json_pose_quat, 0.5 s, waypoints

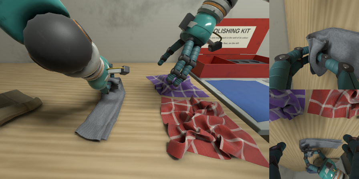R 483 -100 945, 0 50 -86, -100 -1 0, 125, tips 0 -72 145, 12 70 147, -12 70 146. L 520 97 884, 77 0 -63, -63 0 -77, 6, tips 0 10 144, 12 -13 147, -12 -12 147. Base. Head 0 33. Camera 197 0 1054, 84 0 -54, 0 -100 0
{"right": {"position": [0.483, -0.100, 0.945], "rotation": [0.184, -0.685, 0.680, 0.185], "gripper": 0.125, "thumb": [0.000, -0.072, 0.145], "index": [0.012, 0.070, 0.147], "middle": [-0.012, 0.070, 0.146]}, "left": {"position": [0.520, 0.097, 0.884], "rotation": [0.303, -0.639, 0.639, -0.302], "gripper": 0.006, "thumb": [0.000, 0.010, 0.144], "index": [0.012, -0.013, 0.147], "middle": [-0.012, -0.012, 0.147]}, "base": [0.000, 0.000, 0.000], "head": [0.000, 0.576]}

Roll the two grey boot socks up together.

{"right": {"middle": [-0.012, 0.071, 0.146]}, "left": {"position": [0.517, 0.095, 0.877], "rotation": [0.304, -0.624, 0.647, -0.314], "gripper": 0.000, "thumb": [0.000, 0.004, 0.142], "index": [0.012, -0.005, 0.144], "middle": [-0.012, -0.005, 0.144]}}
